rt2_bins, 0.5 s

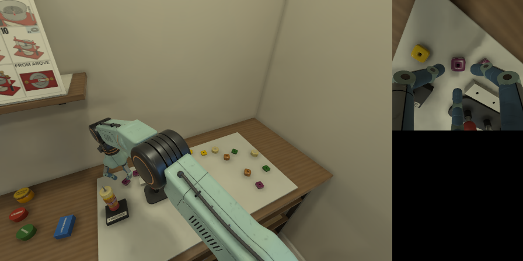R 619 262 77, 0 1 -100, 9 -100 0, 48, tips 0 -32 146, 28 16 147, -28 16 147. Base. Camera 47 172 695, 71 -35 -61, -44 -90 0

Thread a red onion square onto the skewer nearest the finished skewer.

0 128 128 93 128 128 126 169 128 128 128 128 128 128 128 128 128 128 128 128
